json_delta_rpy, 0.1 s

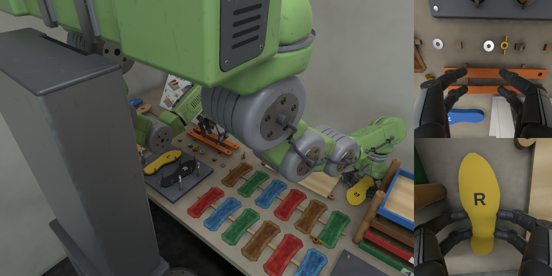R 625 -339 -3, 0 0 -100, 12 99 0, 43, tips 18 -30 131, 18 28 130, -18 25 130, -18 -26 130. L 473 201 60, 0 0 -100, 1 100 0, 55, tips 19 35 146, 18 -35 146, -18 -36 146, -18 36 146. Base. Camera -219 -382 709, 60 54 -59, 66 -75 -1

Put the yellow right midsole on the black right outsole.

{"right": {"position": {"x": -0.1, "y": 0.7, "z": 4.8}, "grip": 0.22, "ring": {"ring_x": 0.0, "ring_y": 0.2, "ring_z": 0.9}}}
